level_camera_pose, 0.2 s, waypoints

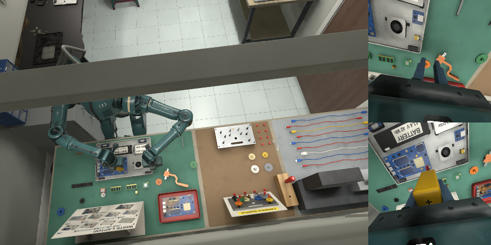R -435 1335 306, -1 100 -2, 100 1 3, 42. L -225 1397 321, 0 100 0, 99 0 12, 22. Base. Camera 1529, -3 92 40, 100 3 0
R391834326499600498600501503042 L444849330500600500599500512022 B500500500

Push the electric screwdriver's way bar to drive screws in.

R392834326499600498600501503032
